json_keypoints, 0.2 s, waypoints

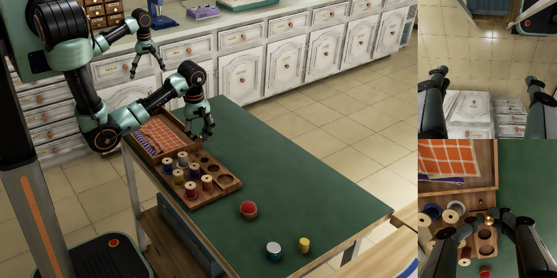R 435 -218 97, 9 0 -100, 100 -2 9, 7, tips 0 -13 145, 12 10 147, -12 13 146. L 505 338 114, 0 0 -100, -100 0 0, 126, tips 0 75 145, 12 -74 147, -12 -74 146. Base. Camera -117 -1169 827, 44 71 -56, 84 -54 -2
{"right": {"points": [424.3, -218.6, 216.8, 421.5, -218.2, 96.1, 448.5, -218.7, 98.5], "thumb": [0.0, -13.2, 145.1], "index": [11.5, 9.5, 146.6], "middle": [-11.5, 12.6, 146.0]}, "left": {"points": [504.9, 337.9, 234.3, 431.9, 338.3, 114.2, 578.0, 338.5, 114.3], "thumb": [0.0, 75.1, 145.4], "index": [11.5, -73.6, 147.1], "middle": [-11.5, -74.0, 146.3]}, "base": [0.0, 0.0, 0.000]}

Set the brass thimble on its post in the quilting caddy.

{"right": {"points": [413.4, -209.4, 205.4, 414.0, -209.2, 84.9, 433.9, -209.3, 86.7], "thumb": [0.0, -6.9, 143.0], "index": [11.5, 3.6, 144.3], "middle": [-11.5, 7.5, 144.2]}, "left": {"points": [505.0, 337.6, 234.3, 432.0, 338.1, 114.3, 578.1, 338.3, 114.4], "thumb": [0.0, 75.2, 145.3], "index": [11.5, -73.5, 147.2], "middle": [-11.5, -73.9, 146.4]}, "base": [-0.1, -0.1, 0.000]}
